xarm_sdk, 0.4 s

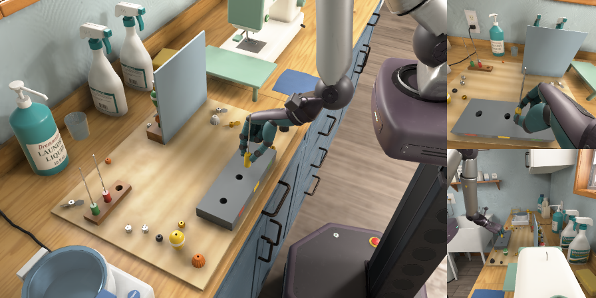R 413 145 971, 25 43 -87, 86 -50 0, 3, tips 16 35 124, 16 61 126, 7 45 64, -10 42 57, -22 41 52. Base. Camera 338 780 1608, 15 -70 -70, -98 -22 0
arm.set_servo_cartesian([413.5, 145.1, 971.4, 179.9, -29.8, 59.9])
arm.set_gripper_position(25)
arm.move_thumb(15.8, 34.9, 124.5)
arm.move_index(16.2, 60.6, 125.8)
arm.move_middle(6.5, 44.8, 64.4)
arm.move_ring(-10.4, 42.5, 57.4)
arm.move_little(-21.8, 41.2, 52.3)
base.move(0.0, 0.0, 0.0)

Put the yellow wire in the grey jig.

arm.set_servo_cartesian([424.1, 165.5, 965.8, 179.9, -29.8, 59.9])
arm.set_gripper_position(0)
arm.move_thumb(17.1, 43.8, 121.7)
arm.move_index(17.4, 51.4, 123.0)
arm.move_middle(6.5, 44.7, 64.2)
arm.move_ring(-10.6, 41.9, 57.9)
arm.move_little(-21.3, 40.8, 52.6)
base.move(-0.1, 0.1, 0.0)
